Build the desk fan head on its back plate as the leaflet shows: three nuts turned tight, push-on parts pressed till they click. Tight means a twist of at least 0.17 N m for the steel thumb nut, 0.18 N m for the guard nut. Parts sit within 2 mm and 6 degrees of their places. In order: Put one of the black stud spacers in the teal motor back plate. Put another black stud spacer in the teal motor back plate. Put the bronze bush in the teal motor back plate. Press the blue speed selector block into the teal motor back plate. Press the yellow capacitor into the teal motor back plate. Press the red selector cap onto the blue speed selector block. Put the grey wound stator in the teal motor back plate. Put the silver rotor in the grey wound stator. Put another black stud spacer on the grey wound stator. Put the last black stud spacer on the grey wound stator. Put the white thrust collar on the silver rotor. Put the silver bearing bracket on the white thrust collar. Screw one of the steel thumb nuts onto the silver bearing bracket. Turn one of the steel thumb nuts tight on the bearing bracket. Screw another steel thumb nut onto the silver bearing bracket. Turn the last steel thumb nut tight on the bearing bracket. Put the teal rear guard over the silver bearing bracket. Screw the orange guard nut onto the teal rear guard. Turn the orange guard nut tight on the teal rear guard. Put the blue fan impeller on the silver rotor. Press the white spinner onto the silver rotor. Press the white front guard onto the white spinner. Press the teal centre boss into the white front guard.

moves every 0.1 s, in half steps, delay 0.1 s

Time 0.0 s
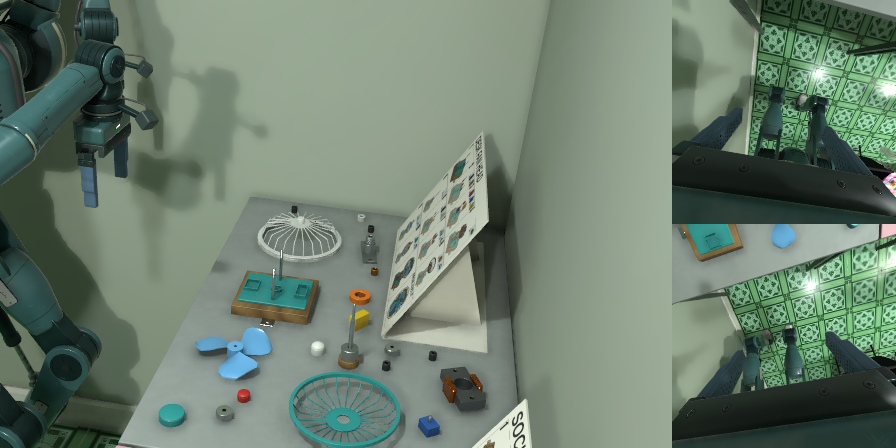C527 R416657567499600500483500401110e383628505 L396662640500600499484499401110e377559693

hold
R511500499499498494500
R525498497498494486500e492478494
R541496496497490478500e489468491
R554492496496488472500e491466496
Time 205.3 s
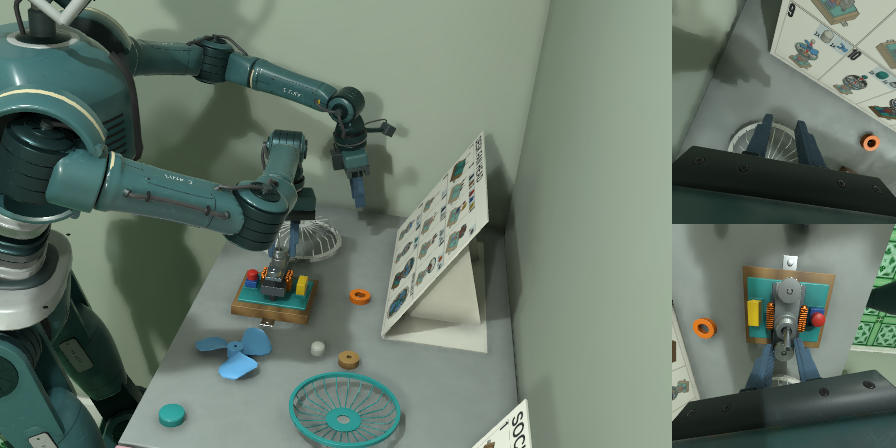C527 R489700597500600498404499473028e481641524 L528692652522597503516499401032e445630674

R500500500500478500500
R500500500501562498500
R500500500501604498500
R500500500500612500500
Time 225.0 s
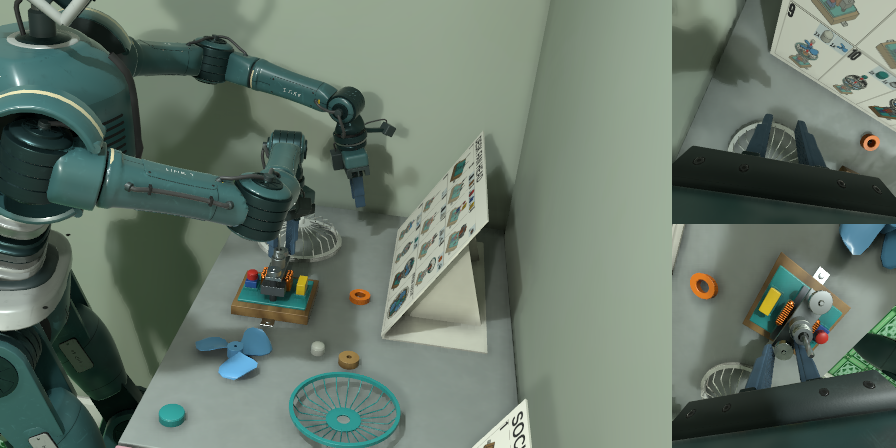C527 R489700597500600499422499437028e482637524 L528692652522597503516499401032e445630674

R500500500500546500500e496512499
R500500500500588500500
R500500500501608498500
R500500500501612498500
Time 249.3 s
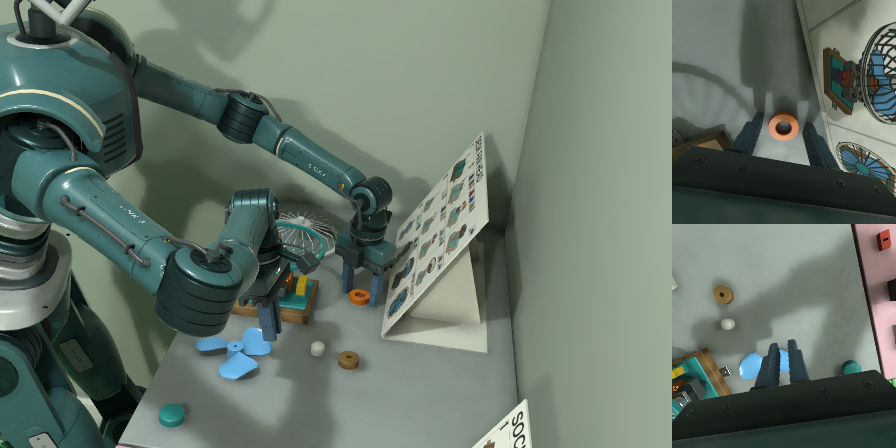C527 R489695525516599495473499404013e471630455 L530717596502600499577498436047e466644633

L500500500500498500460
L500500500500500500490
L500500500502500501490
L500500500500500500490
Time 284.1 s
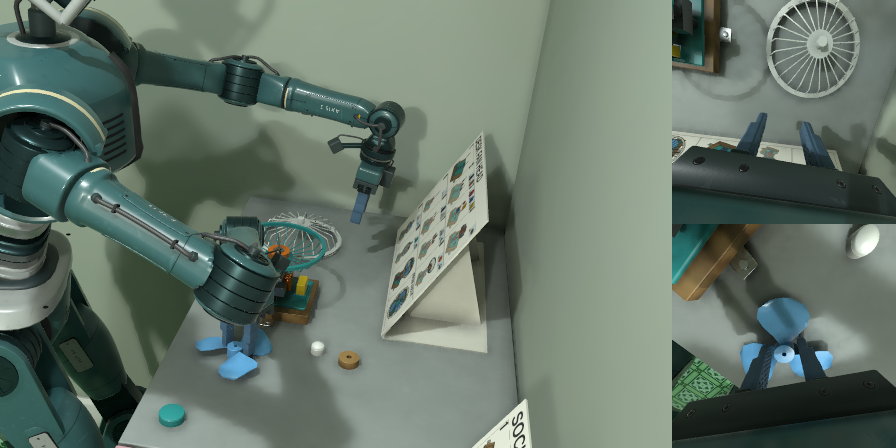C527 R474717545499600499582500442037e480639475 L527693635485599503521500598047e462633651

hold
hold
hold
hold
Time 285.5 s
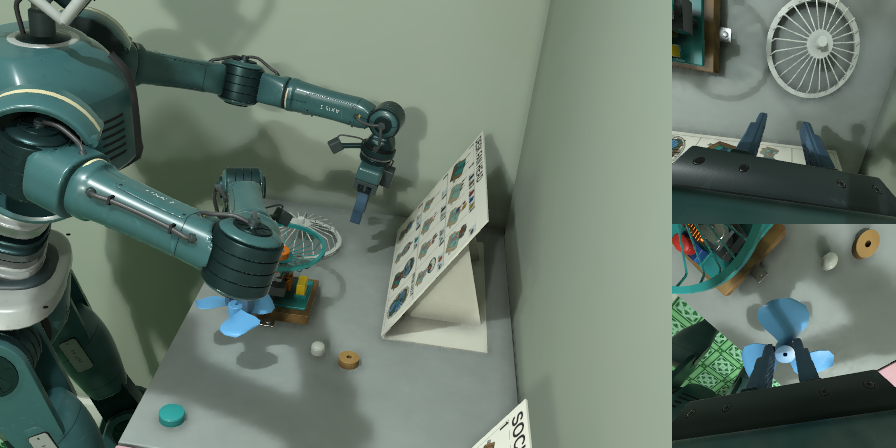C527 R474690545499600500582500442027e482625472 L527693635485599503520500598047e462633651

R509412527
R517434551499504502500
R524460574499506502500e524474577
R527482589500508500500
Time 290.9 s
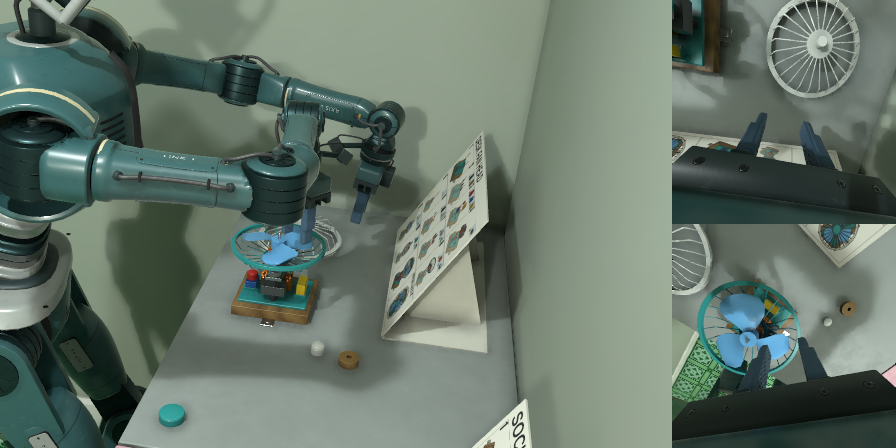C527 R499678571499600499566500425039e489619498 L527693635485599503520500598047e463633651

R547520405500514500500
R543534412500514500500
R534562433499510502500
R524586455500506500500
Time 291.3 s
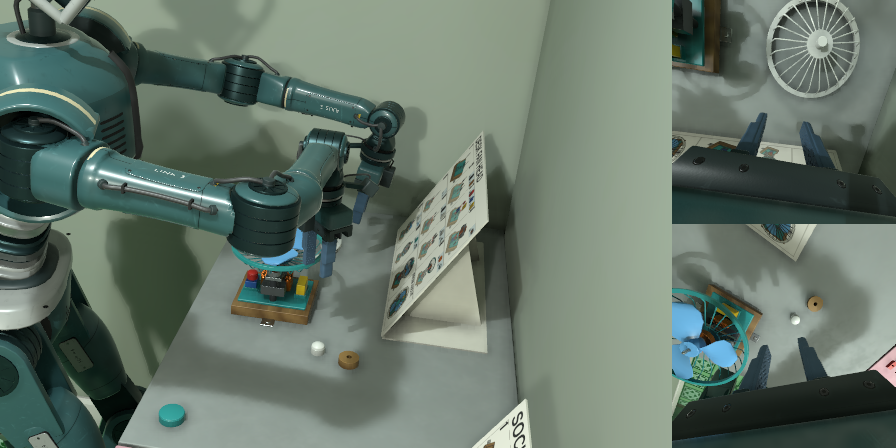C527 R506683555499600500559500419039e487620485 L527693635485599503520500598047e463633651

R513602477500504500500
R504604488
R500586497
R500562500
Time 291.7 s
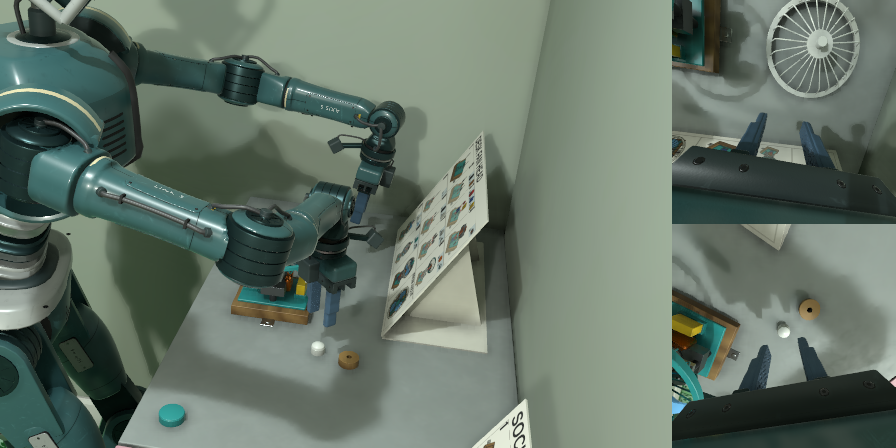C527 R509706550499600500557501418039e484632482 L527693635485599503521500598047e463633651

R500532503
R499510502
hold
hold
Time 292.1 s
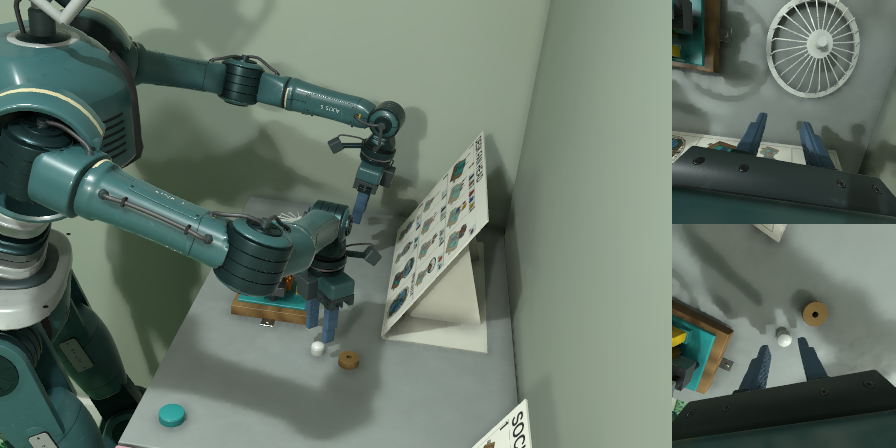C527 R509710550499600500557500418039e484634483 L527693635485599503520500598047e463633651

R502520501
R503538500498500499500
R500544500
R500538500
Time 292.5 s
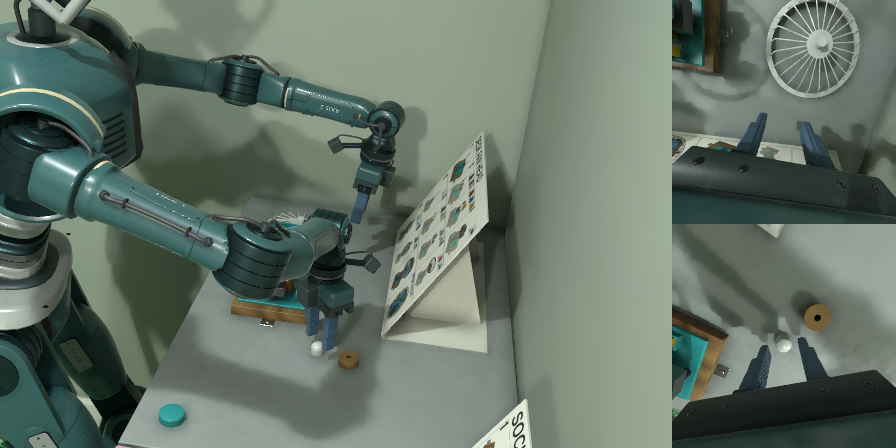C527 R509715550499600499557500418039e484636484 L527693635485599503520500598047e463633651

R500522500
hold
hold
R500500500500500500461
hold
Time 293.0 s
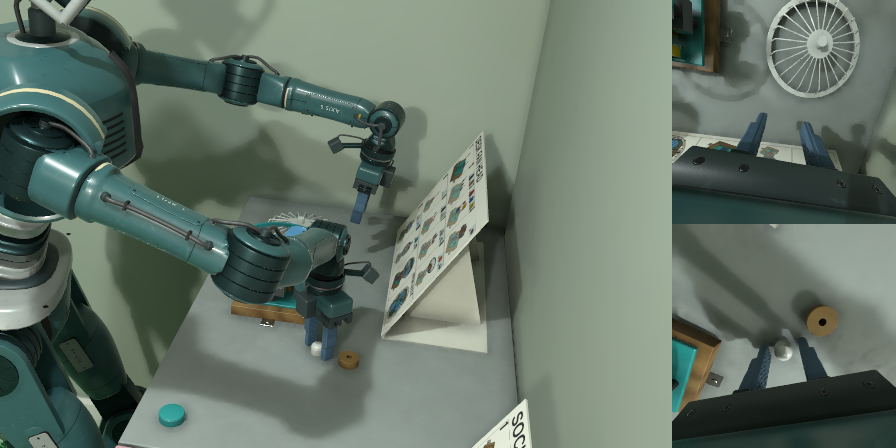C527 R509719550499600499557500418039e483638486 L527693635485599503521500598047e463633651

hold
hold
hold
hold
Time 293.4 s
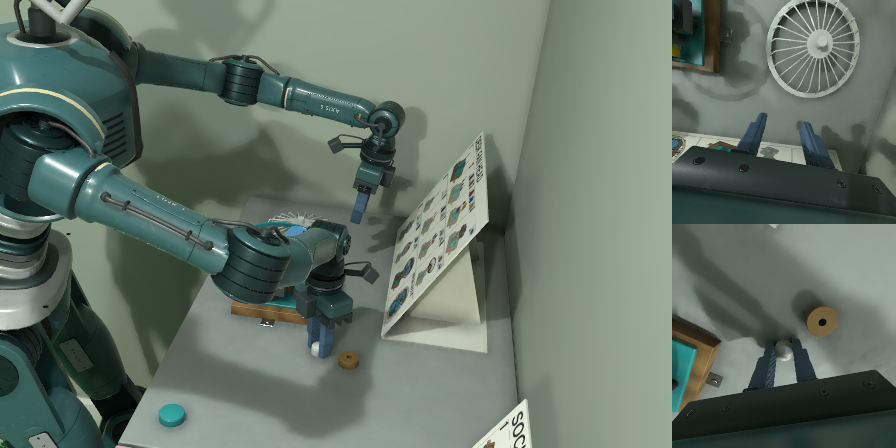C527 R509719550499600499557500418023e483638486 L527693635485599503521500598047e463633651

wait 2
R500492500
R498480499
R501454498
R500432500
R500418500
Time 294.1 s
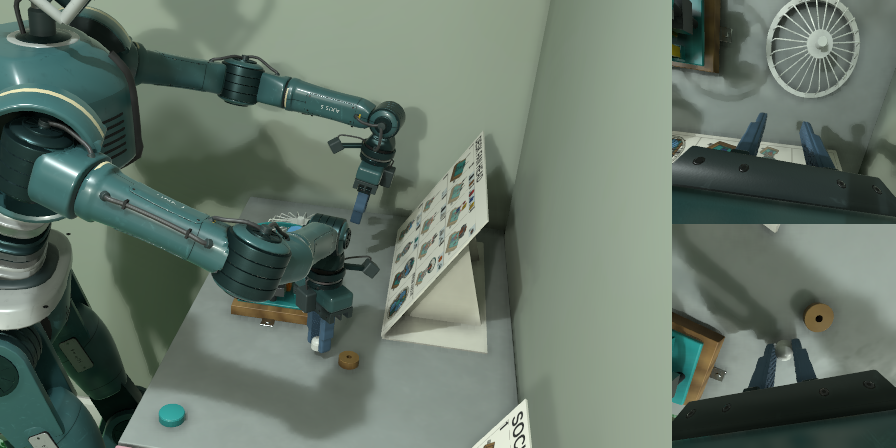C527 R509712550500600499557500418023e484634484 L527693635485599503521500598047e463633651

R499412502
R493410512
R486416525
R476430545
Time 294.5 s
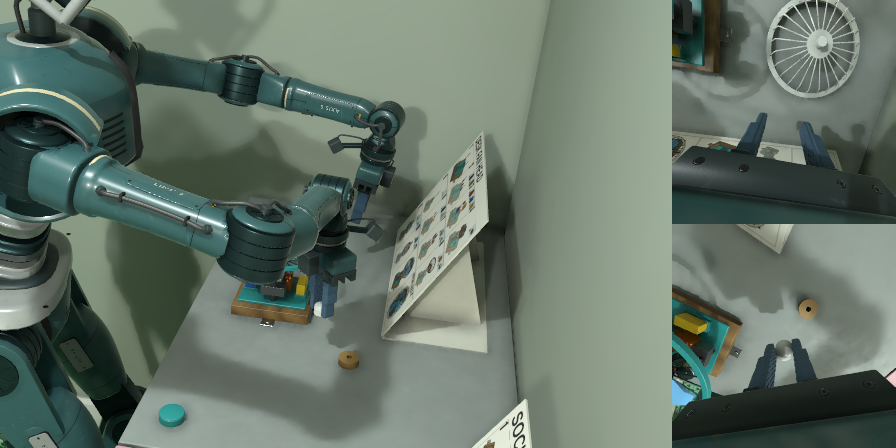C527 R508696551500600499557500418023e485627482 L527693635485599503520500598047e463633651

R468444561500498500500
R461458574
R459470577500498500500
R458476578502498501500
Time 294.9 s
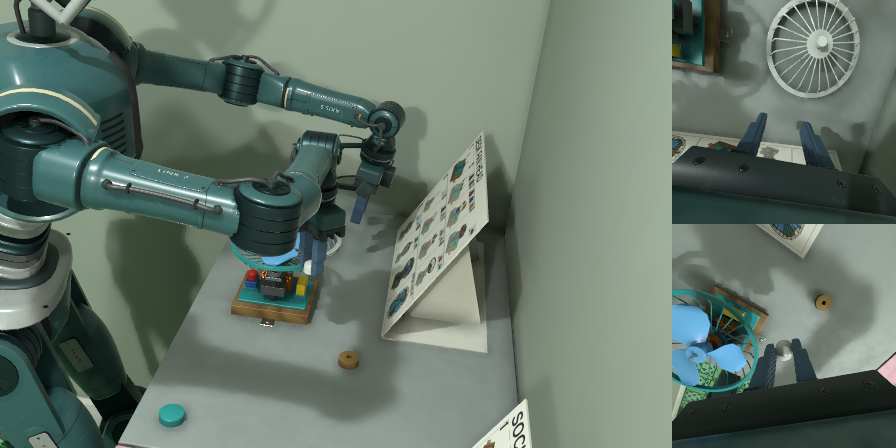C527 R502684563500600499558499419023e488622490 L527693635485599503520500598047e463633651

R456478580502498501500
R455480582502498501500
R458486578
R468500558500498500500
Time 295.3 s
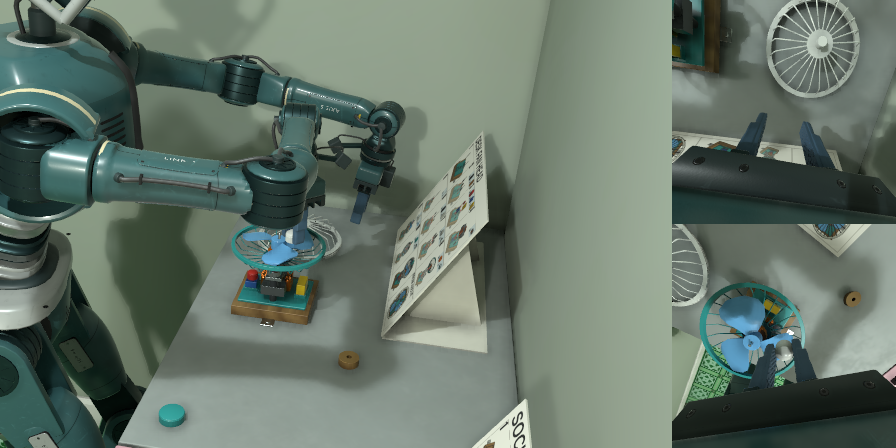C527 R492678582499600499559500420023e488620509 L527693635485599503521500598047e463633651

R478512539
R490512520
hold
hold
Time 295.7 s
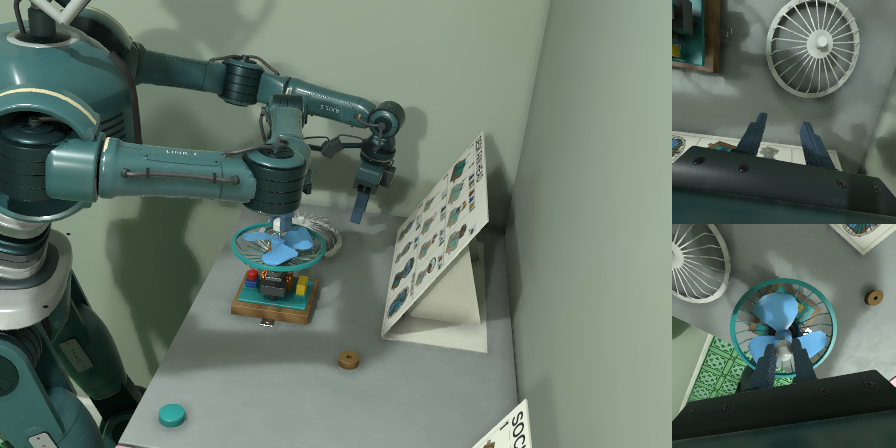C527 R488680589499600499560500420023e487621515 L527693635485599503521500598047e463633651

hold
R500504497
R500508497
R501510498
R500512500
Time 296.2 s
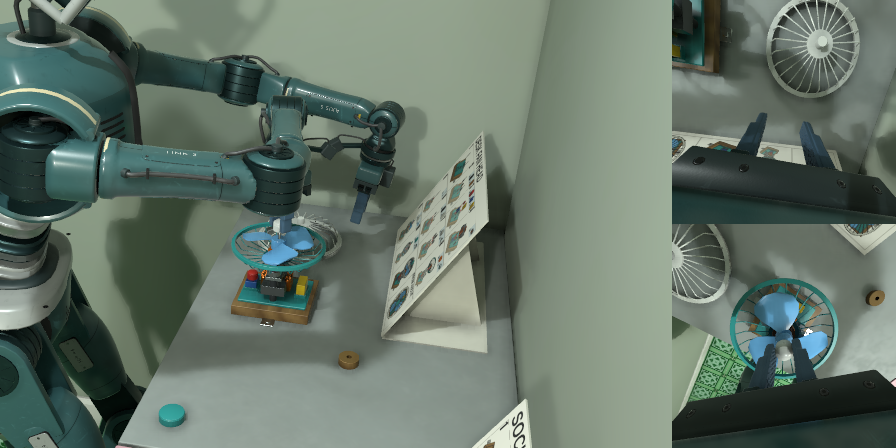C527 R488681589499600499560500420023e488622515 L527693635485599503521500598047e463633651

R500512500
R500512500
R500512500
R498512499
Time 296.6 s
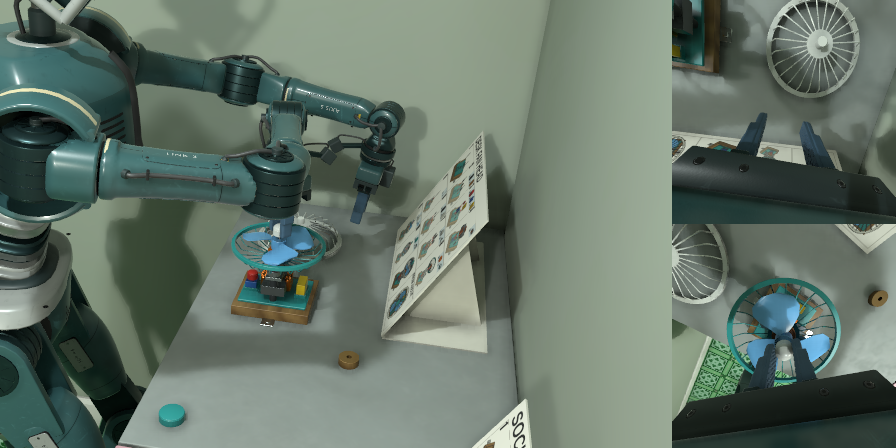C527 R488683589499600499560500420023e487623515 L527693635485599503520500598047e463633651

R498512499
R498512499
R498514499
R498516499
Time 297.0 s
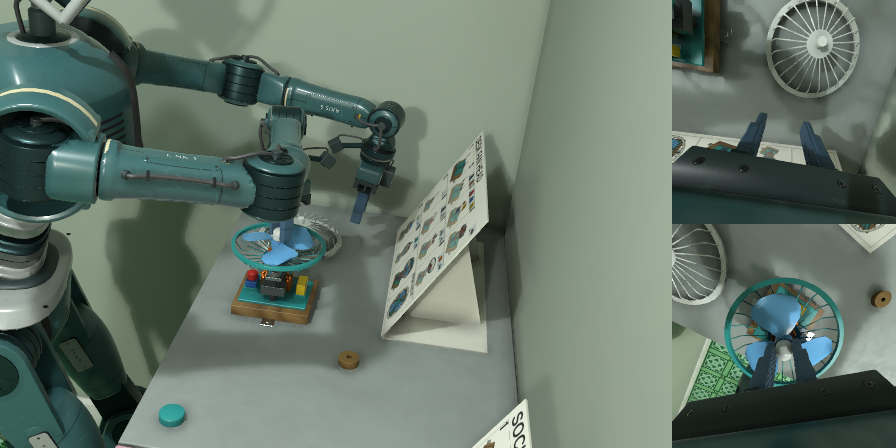C527 R488685589500600500560500420023e487624515 L527693635485599503520500598047e463633651

R498522499
R498524499
R500500500
hold
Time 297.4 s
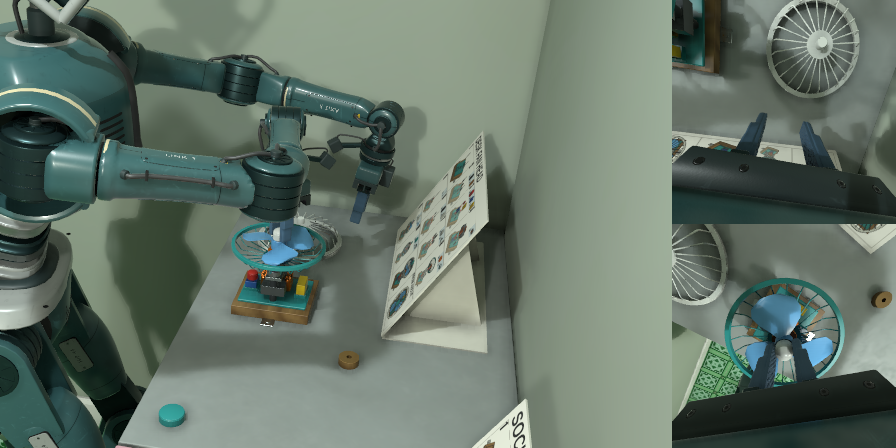C527 R488685589500600500560500420023e487624515 L527692635485599503520500598047e463633651

R500500500
hold
hold
hold
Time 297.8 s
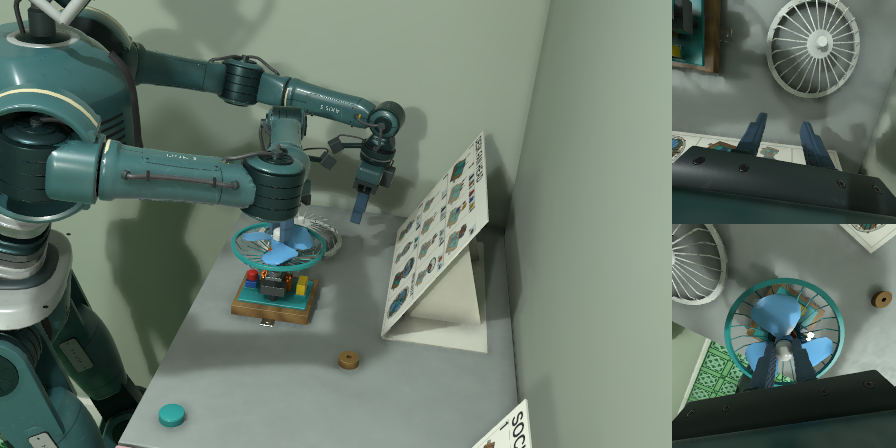C527 R488685589499600499560500420023e487624515 L527693635485599503521500598047e463633651

R500500497500500500514 L475502513500486497482
R500500497500500500508 L447504527499468492500
L424504540500456487500
L413504542499450484500
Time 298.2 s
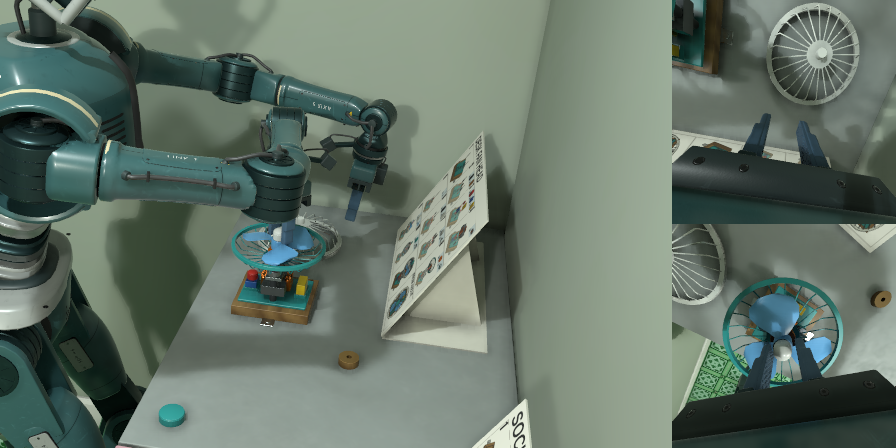C527 R488685589499600500560500420031e487624515 L520693639489599501506500600029e453635665

L407504542501446486500
R500496500 L411508540501448486500
R500478500 L432514533501460488500
R501460496 L452520524502472494500
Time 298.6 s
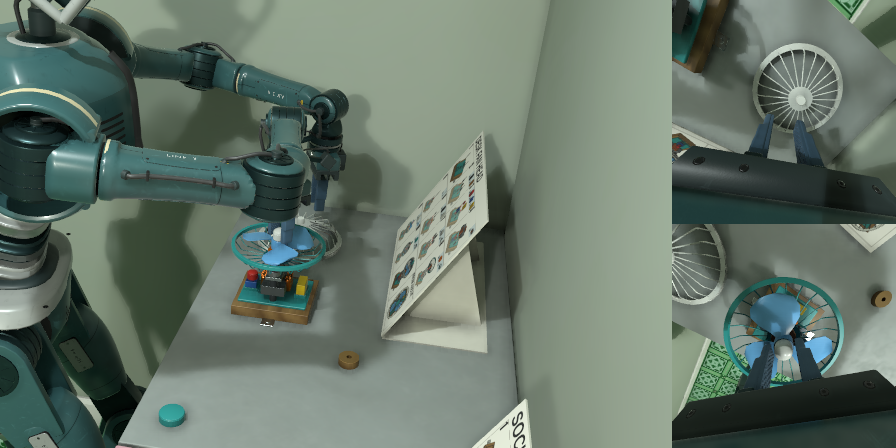C527 R488685589499600499560500420031e487624515 L503694646499600499474501596029e436635679

R508462473501500498500 L476514512501486498500
R517474445502500497500
R527486422504500495500
R530494412505500494500
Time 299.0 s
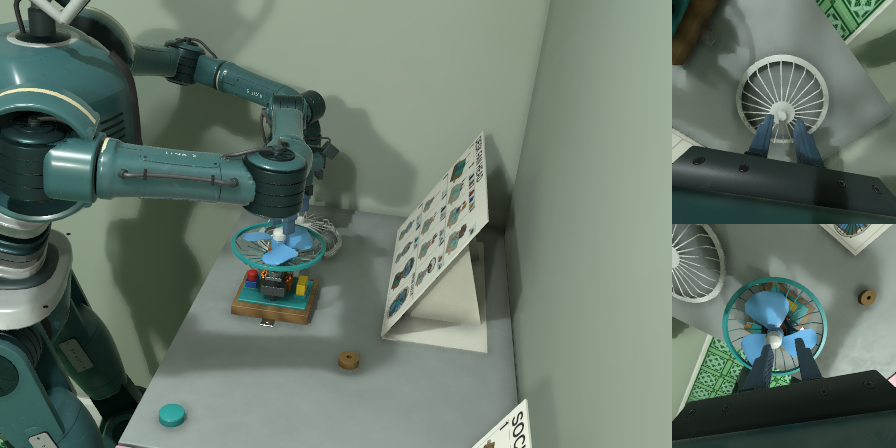C527 R490678581501600501560500420031e489619504 L497697650502600500461501592029e429635683

R529500406505500494500 L500500500500500500500
R529500406504500495500
R529500406504500495500
R531500408504500495500
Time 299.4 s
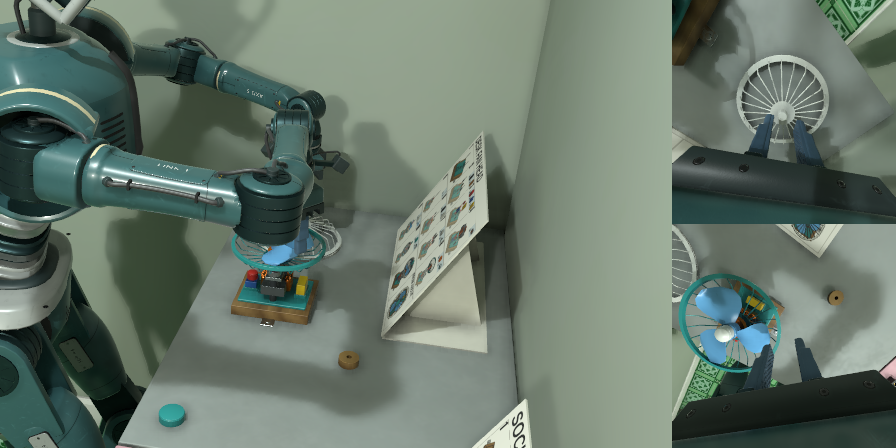C527 R496677564505600504560500420031e487619488 L497697650502600500461501592029e429635683

R529502406505500494500
R529502406505500494500
R529500409504500495500
R527500415504500495500
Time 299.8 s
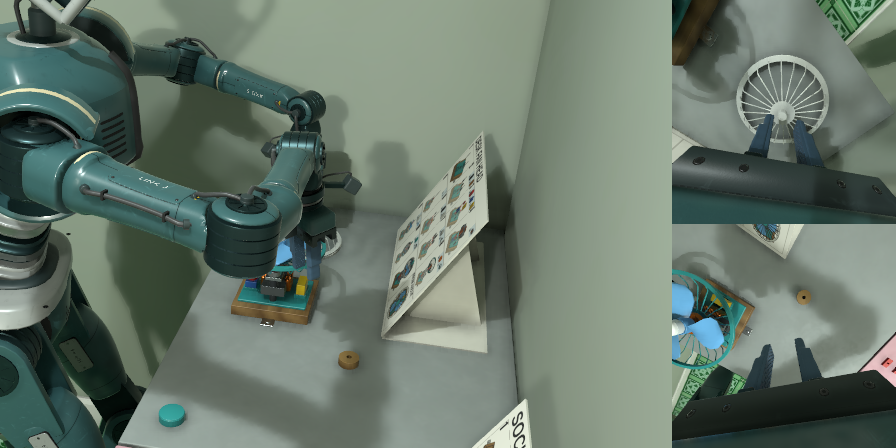C527 R502677544509599508560501420031e481619467 L497697650502600500461501592029e429635683

R522500431
R516500449501500496500
R508500473
hold
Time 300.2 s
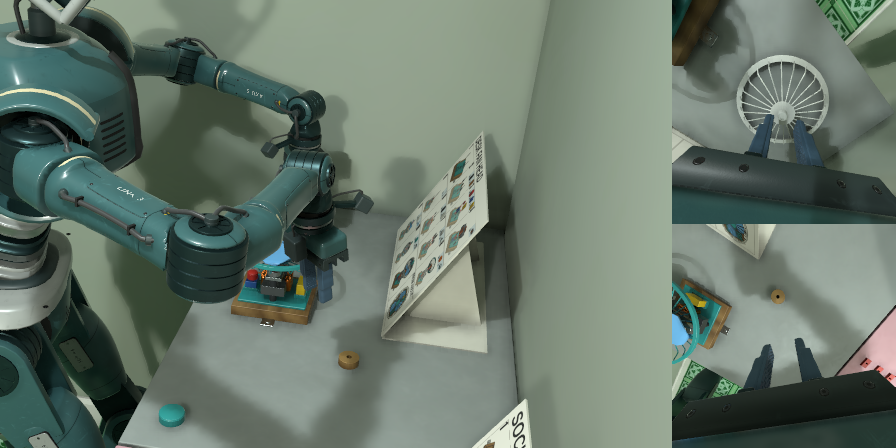C527 R507677529513599510560500420031e472619454 L497697650502600500461501592029e429635683

hold
hold
L503520500
L504540498
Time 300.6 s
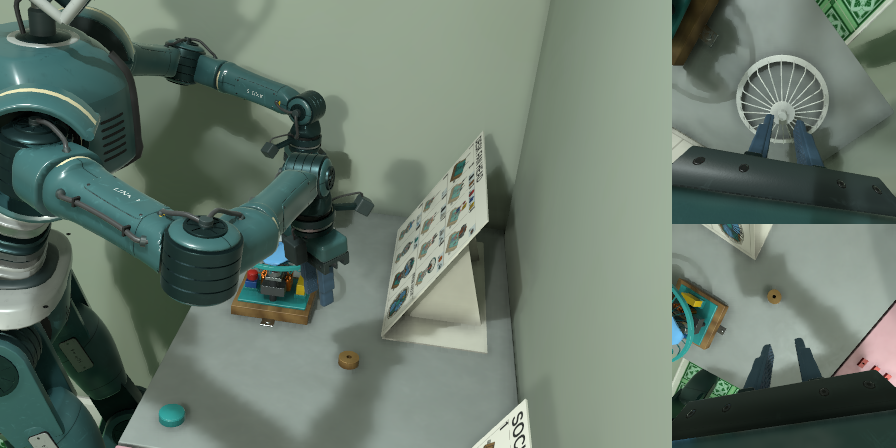C527 R506677528513599510560500420031e472619454 L497697650502600500461501592029e429635683

L504548498
L503538500500502500500
L500524500
hold
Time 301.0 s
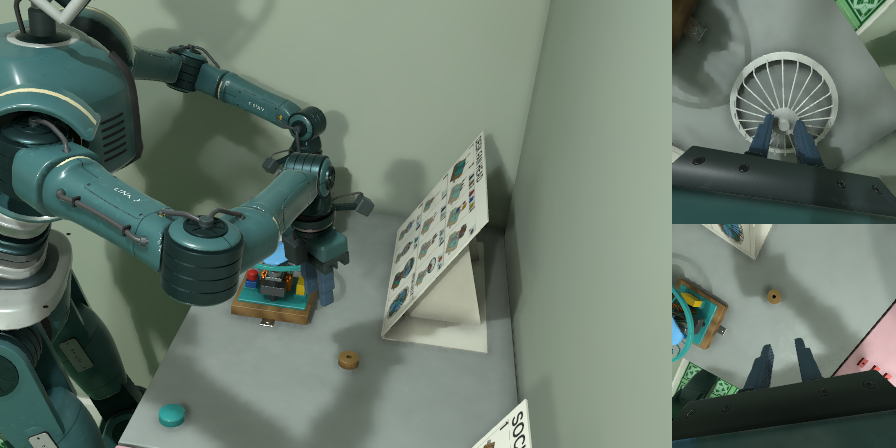C527 R507677528513599510560500420031e472619454 L498706649501600499462501593029e430638681

hold
L500500500500500500471
hold
hold
hold
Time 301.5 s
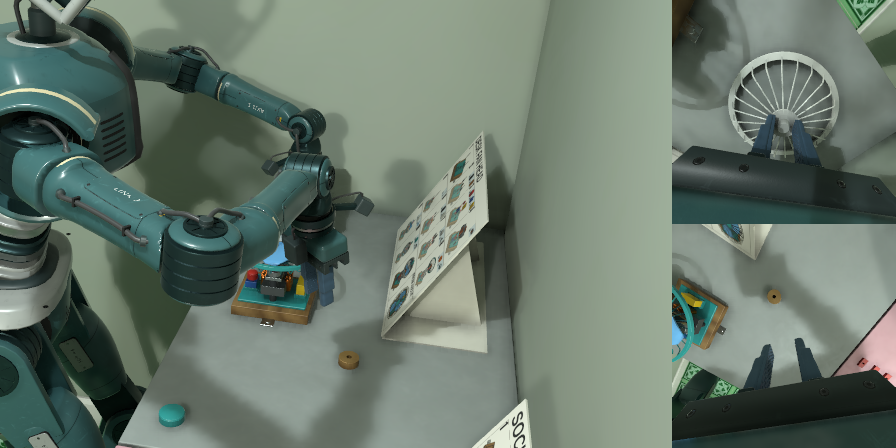C527 R507677529513599510560500420031e472619454 L498706650502600499462501593016e430639681

hold
hold
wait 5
L500492500
L497480500500498500500
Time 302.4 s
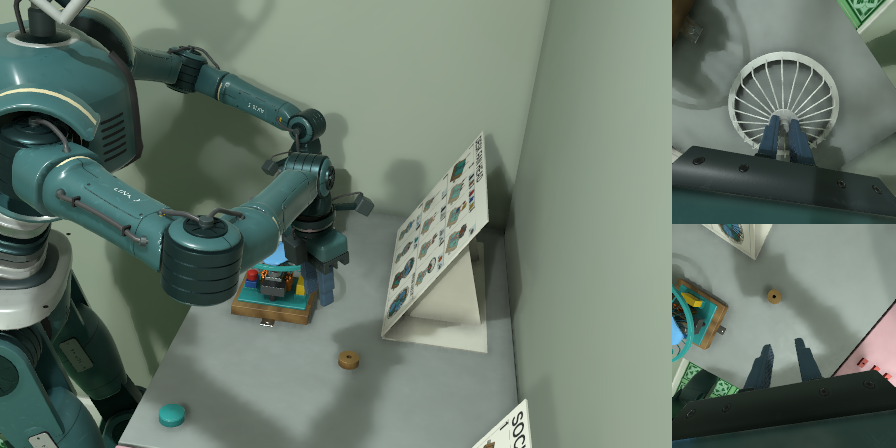C527 R506677529513599510560500420031e472619454 L498706649501600499462501593015e430639681

R501500498 L499454502
L500428500
L501410498
L500404497
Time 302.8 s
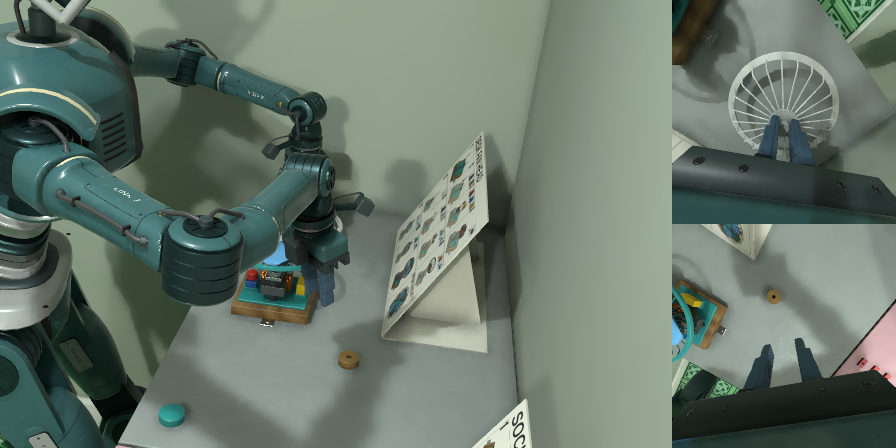C527 R507677528513599510560500420031e472619454 L497695649502600500461501592015e429635682

L498406483
L495412464
L492428441
L490444424
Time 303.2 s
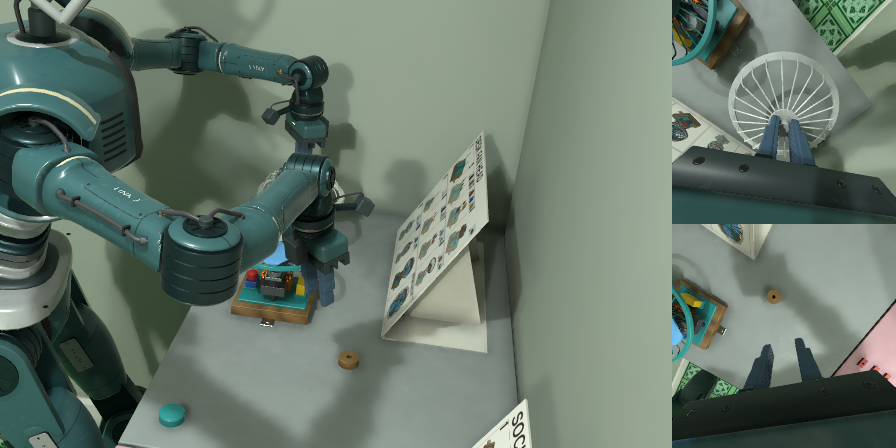C527 R507677528513599510560500420031e472619454 L496676645502600500461501592015e431630683

L487458412
L488468407e546492472
L487472405
L487474405
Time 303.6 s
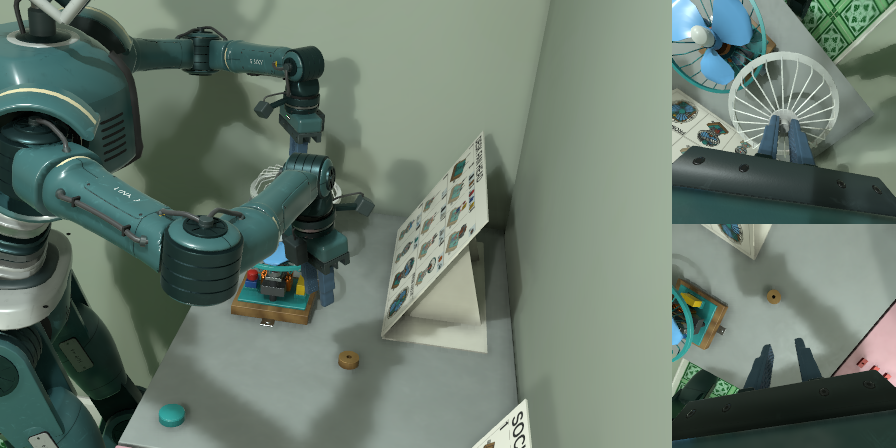C527 R507677528513599510560500420031e472619454 L493667626502600500461501592015e439628679

L487474405e553480460
L487474405e554460459
L487476405e554458453
L488484407
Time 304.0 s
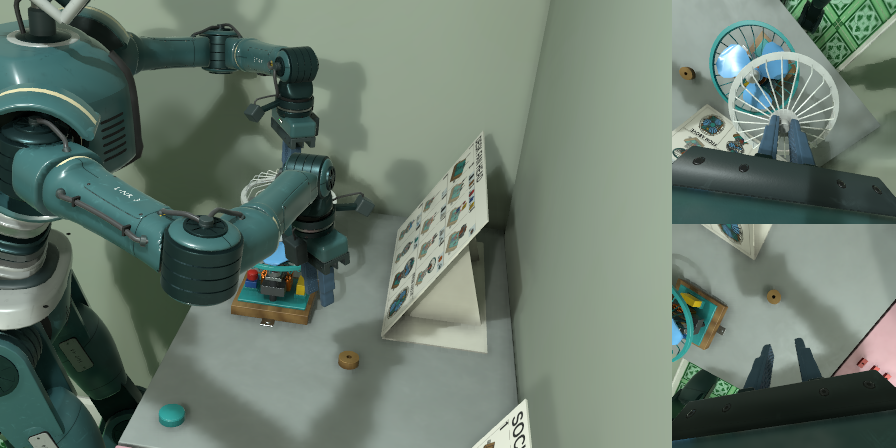C527 R507677528513599510560500420031e472619454 L490662606501600500461500592015e450624670

L489514419
L490546434
L495558461
L499552484
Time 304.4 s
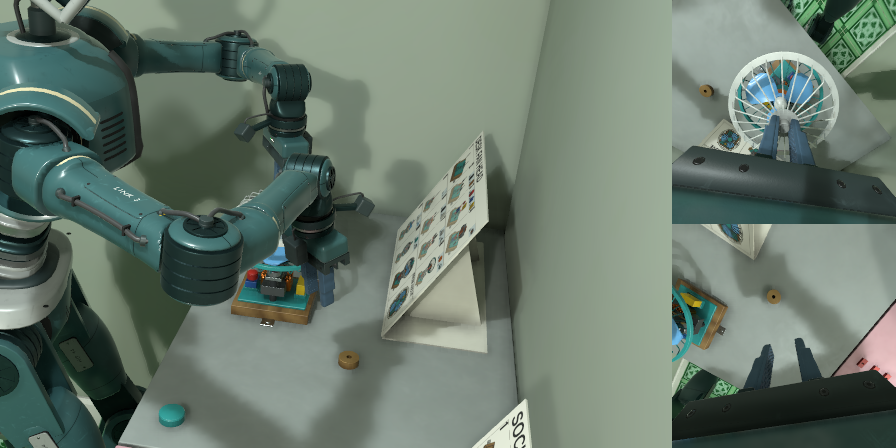C527 R507677528513599510560500420031e472619454 L488668590501600500461501592015e460625658

L500532497
hold
hold
hold
L500502503
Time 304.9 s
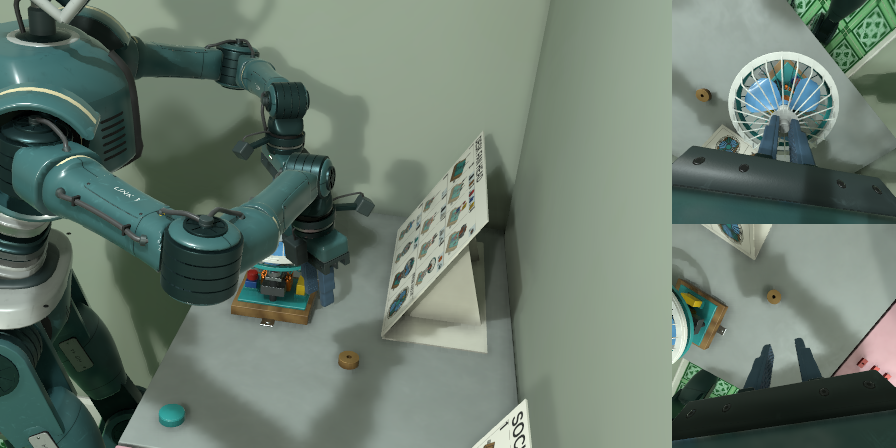C527 R507677528513599510560500420031e472619454 L488672589501600499461501592015e460627658

L499506502
L500510500
L500512500
L500512500
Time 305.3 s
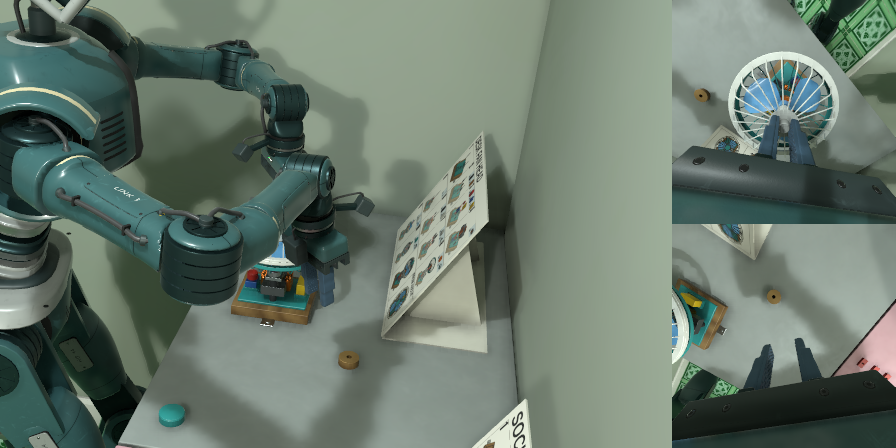C527 R507677528513599510560500420031e472619454 L488674589501600499461501592015e459628658

L499512502
L500512500
L500512500
L500510500
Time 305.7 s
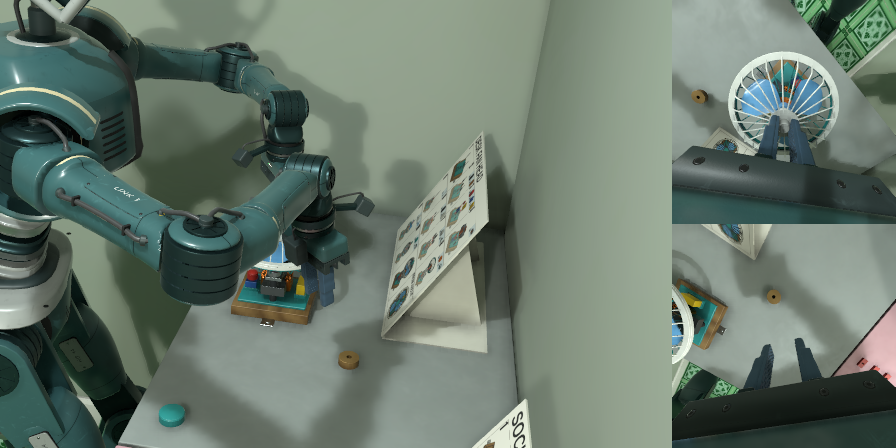C527 R507677528513599510560500420031e472619454 L488677589501600499461501592015e459629659

L500512500
L502516501
L502520501
R502502501 L502522501
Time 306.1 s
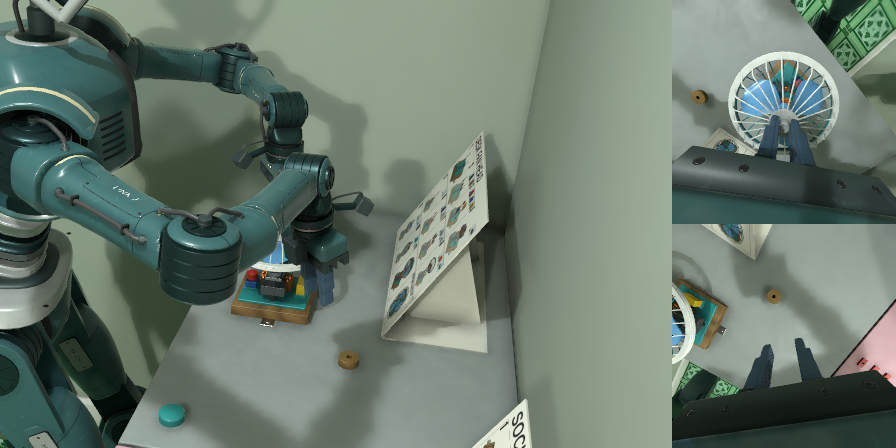C527 R506677528513599510560500420031e472619454 L488677589501600499461501592015e459629658

L502500501
hold
hold
hold
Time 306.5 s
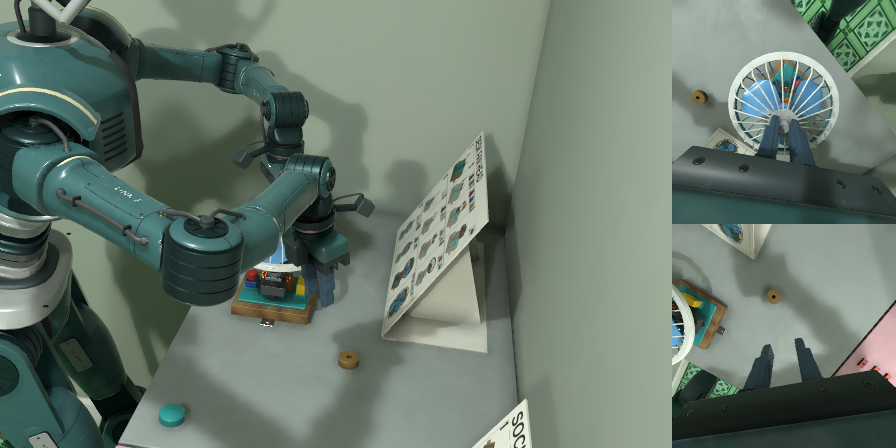C527 R507678528513599510560500420031e472619454 L488677589501600499462501592015e459629659

hold
hold
R490506493500516500524 L502502501501498498514
R478512486500536500500 L502500501501498498506
R470518480500552500500
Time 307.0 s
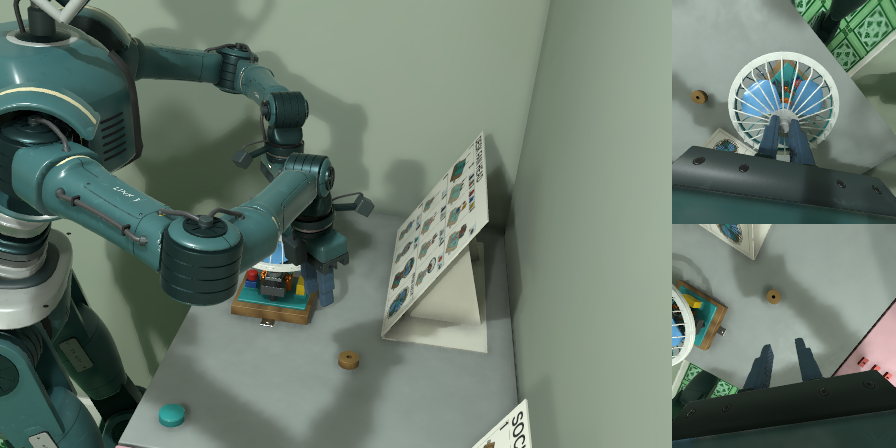C527 R505678527514599509554500416040e471619453 L488677590501600500461501592020e459629659

R464520478501560498500
R460522477501564498500
R460524477500566500500 L500498500
R461524478500568500500 L500484500
